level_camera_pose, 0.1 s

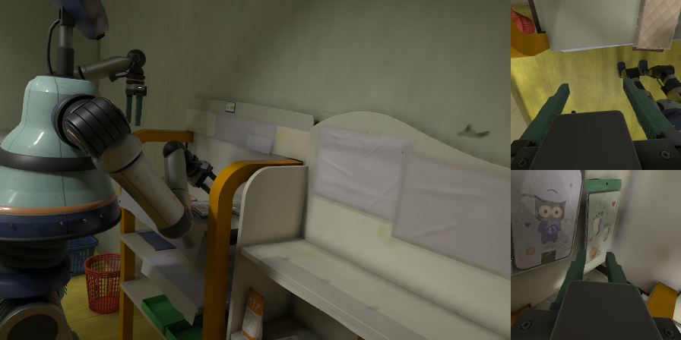R -68 323 1238, 68 61 40, 44 -78 45, 29. L -446 136 1455, 0 100 0, 62 0 -78, 80. Camera 1321, 2 18 98, 99 -11 0
R483581560568561540544422545029 L389534614500600500562500422080

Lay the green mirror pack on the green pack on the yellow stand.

R482580560568561540544422545052
